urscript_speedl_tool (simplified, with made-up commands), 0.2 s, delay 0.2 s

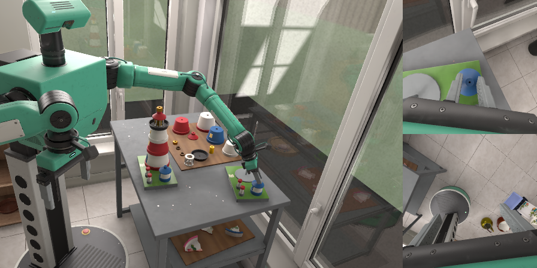R -266 518 584, 0 100 0, -37 0 -93, 110. L 355 844 1118, 49 87 -9, -17 0 -98, 27. Base. Camera 945, 5 50 87, 99 -11 0

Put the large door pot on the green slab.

right: speedl(in_tool([0.000, 0.000, 0.000, 0.00, 0.00, 0.00]), a=5)
right: rq_move(0)
left: speedl(in_tool([-0.104, -0.009, -0.163, 0.03, 0.04, -0.03]), a=5)
left: rq_move(65)
set_base([0.000, 0.000, 0.00])
